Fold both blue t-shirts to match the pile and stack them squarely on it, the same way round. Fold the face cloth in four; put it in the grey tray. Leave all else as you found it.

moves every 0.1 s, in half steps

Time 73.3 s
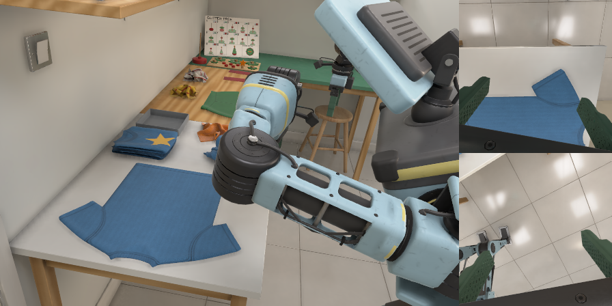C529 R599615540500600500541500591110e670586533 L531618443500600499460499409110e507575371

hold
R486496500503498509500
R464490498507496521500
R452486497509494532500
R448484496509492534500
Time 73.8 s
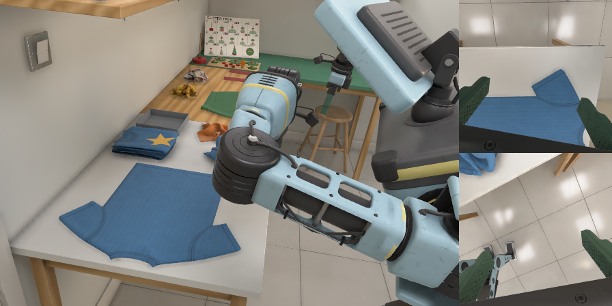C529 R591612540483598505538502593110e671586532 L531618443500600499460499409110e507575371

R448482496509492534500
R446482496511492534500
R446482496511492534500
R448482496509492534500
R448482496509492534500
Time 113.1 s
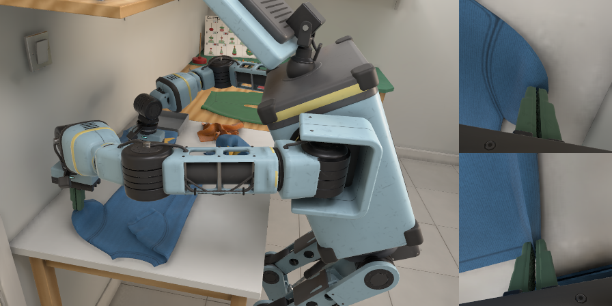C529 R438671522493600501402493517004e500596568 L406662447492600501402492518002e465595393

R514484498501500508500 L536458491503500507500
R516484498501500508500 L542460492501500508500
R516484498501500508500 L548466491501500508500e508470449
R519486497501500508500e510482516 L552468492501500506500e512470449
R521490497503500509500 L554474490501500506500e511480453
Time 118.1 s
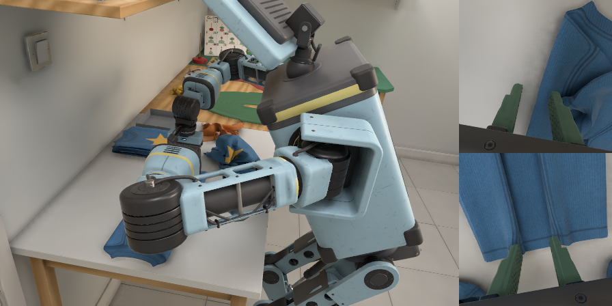C529 R472666515500600500402500517035e510590580 L477665434500600501401499517034e474592359

R502430500e509462509 L481436479
R502430500e506464503 L479436479
R502436500 L483440479
R500458500 L488460486
R502490500
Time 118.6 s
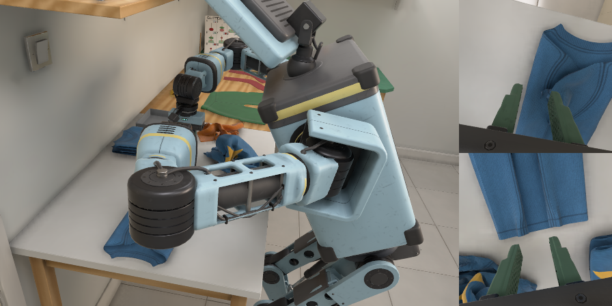C529 R473650515500600500402500517035e512582581 L473650429500600500402500517034e477584353

hold
hold
hold
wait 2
R500502498
hold
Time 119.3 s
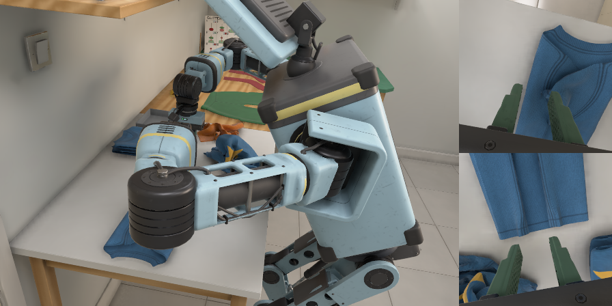C529 R473650515500600500402500517035e512582581 L473650429500600500402500517034e477584353

hold
hold
R508500503500514502500 L486500522500512500503
R516500504497528504500 L473498544500526502500
R517500505497532506500 L465496553499530504500
R518500503499532506503 L465496553499530504500
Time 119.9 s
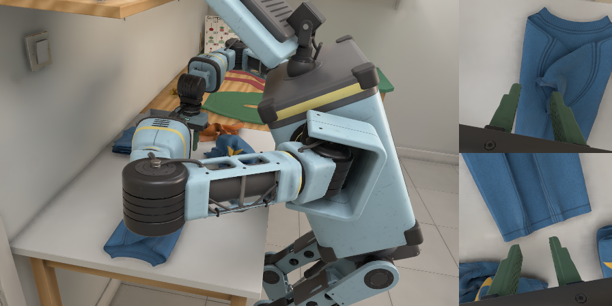C529 R475650516497600499406498533035e514582583 L468649437498600500405499532037e473583360

R518500503499534506500 L466498551499530504500
R518500503499534506500 L465498553499530504500
R517500505499534506500e509494507 L465496555500530502500e482490554
R517500505499532504500 L465496553500530502503e484490552
R517500505497532504500 L466496551501530504500
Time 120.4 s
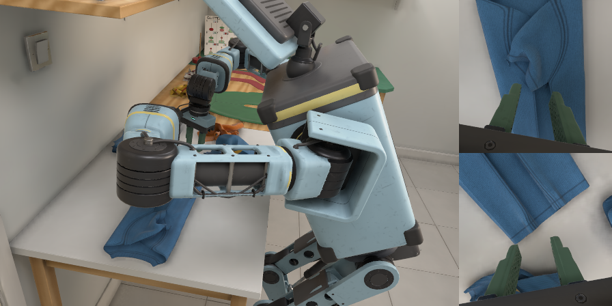C529 R480650517492600500421494560038e517582586 L459648451496600500418497557037e468582375

R517500505497534506500 L465496553501530504500
R517502505499534506500 L465496553499528504500
R516500502499530506500 L468496550499526504500
R510500502500518502500 L481498529500518502500e494522527
R504500501500506500500 L492500511e497538506
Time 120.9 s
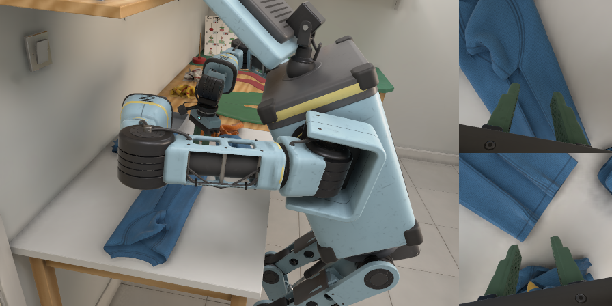C529 R484650518488599501440492579038e519583588 L451647463493600501434495575040e465584387

Le499546496
Le501546496
R502500500500504500503 L497502504500502502500e502546502
R508498503499516504500 L484498524500512502500e501524522
R512504502497526504500 L477500545500524502500e497508544
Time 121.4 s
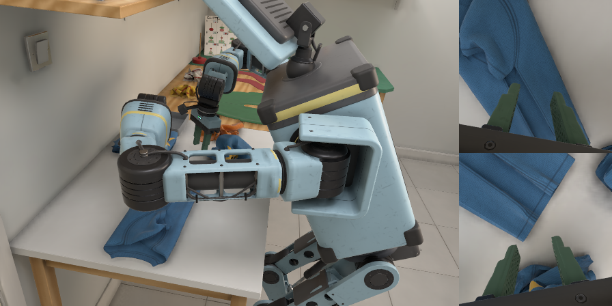C529 R485649518487599502444491583041e520583588 L449647465492600501437494578040e465595389

R510510498497530506500 L486506563497532504500e497500560
R505514493495532505500 L500512569497534506500e498498566
R503514490495532507500 L507514572497536506500
R503516490495530507500 L507516570497536506500
R502516490495530507500 L509516572497534506500
